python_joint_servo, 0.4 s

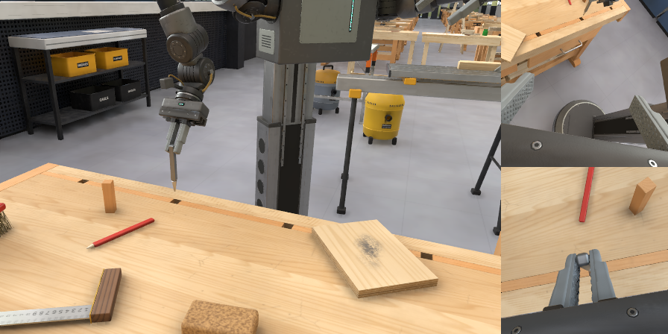R joints -45 123 -17 134 -17 -56 -8, 352 -565 143, 44 -43 -79, -71 -71 0, 13. L joints 101 36 -71 101 -65 41 -91, 483 71 465, -21 -74 -63, -97 8 23, 110. Torso joints 853. Camera 1286 -767 485, -85 37 -38, 39 92 2
right.servo_j([-0.789, 2.144, -0.303, 2.331, -0.293, -0.972, -0.132])
right.gripper.move(0.013)
left.servo_j([1.763, 0.630, -1.243, 1.755, -1.128, 0.714, -1.591])
left.gripper.move(0.110)
torso.move(0.853)

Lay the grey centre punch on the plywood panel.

right.servo_j([-0.737, 2.051, -0.257, 2.327, -0.397, -0.980, -0.133])
right.gripper.move(0.000)
left.servo_j([1.759, 0.632, -1.243, 1.758, -1.126, 0.711, -1.593])
torso.move(0.855)
